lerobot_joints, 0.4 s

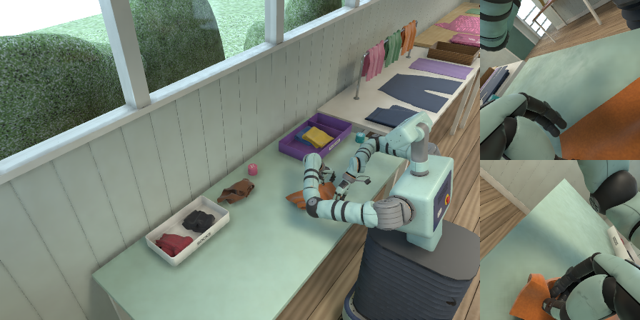R joints 78 39 -65 127 78 -74 49, 370 55 51, 1 5 -100, 26 96 5, 1, tips 17 35 103, 18 50 105, 4 47 104. L joints 78 25 -51 77 123 -91 -27, 497 -61 36, -2 -5 -100, 40 92 -5, 40, tips 13 -13 104, 18 -66 105, 3 -65 105. Torso joints 158. Base. Camera -123 1302 1267, 54 -60 -59, -76 -64 -5
{"right_j1.pos": 77.9, "right_j2.pos": 39.2, "right_j3.pos": -65.1, "right_j4.pos": 126.8, "right_j5.pos": 78.3, "right_j6.pos": -73.8, "right_j7.pos": 48.8, "right_grip.pos": 2, "right_thumb_x.pos": 17.4, "right_thumb_y.pos": 34.8, "right_thumb_z.pos": 102.8, "right_index_x.pos": 17.6, "right_index_y.pos": 50.1, "right_index_z.pos": 104.7, "right_middle_x.pos": 4.0, "right_middle_y.pos": 47.3, "right_middle_z.pos": 103.8, "left_j1.pos": 78.3, "left_j2.pos": 24.6, "left_j3.pos": -51.0, "left_j4.pos": 77.5, "left_j5.pos": 122.8, "left_j6.pos": -91.2, "left_j7.pos": -27.3, "left_grip.pos": 49, "left_thumb_x.pos": 12.5, "left_thumb_y.pos": -13.2, "left_thumb_z.pos": 104.4, "left_index_x.pos": 17.7, "left_index_y.pos": -65.8, "left_index_z.pos": 105.0, "left_middle_x.pos": 3.4, "left_middle_y.pos": -65.3, "left_middle_z.pos": 105.1, "t1.pos": 158.0, "forward.pos": 0.0, "left.pos": 0.0, "turn_left.pos": 0.0}

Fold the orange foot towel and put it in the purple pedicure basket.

{"right_j1.pos": 77.9, "right_j2.pos": 39.2, "right_j3.pos": -65.0, "right_j4.pos": 126.7, "right_j5.pos": 78.4, "right_j6.pos": -73.8, "right_j7.pos": 48.7, "right_grip.pos": 0, "right_thumb_x.pos": 14.9, "right_thumb_y.pos": 46.6, "right_thumb_z.pos": 97.8, "right_index_x.pos": 17.2, "right_index_y.pos": 40.1, "right_index_z.pos": 100.8, "right_middle_x.pos": 4.0, "right_middle_y.pos": 44.8, "right_middle_z.pos": 102.7, "left_j1.pos": 76.8, "left_j2.pos": 23.6, "left_j3.pos": -51.3, "left_j4.pos": 76.5, "left_j5.pos": 121.0, "left_j6.pos": -90.2, "left_j7.pos": -29.0, "left_grip.pos": 49, "left_thumb_x.pos": 12.6, "left_thumb_y.pos": -12.7, "left_thumb_z.pos": 104.4, "left_index_x.pos": 17.7, "left_index_y.pos": -65.9, "left_index_z.pos": 104.9, "left_middle_x.pos": 3.4, "left_middle_y.pos": -65.8, "left_middle_z.pos": 105.0, "t1.pos": 158.0, "forward.pos": -0.2, "left.pos": 0.2, "turn_left.pos": 0.0}
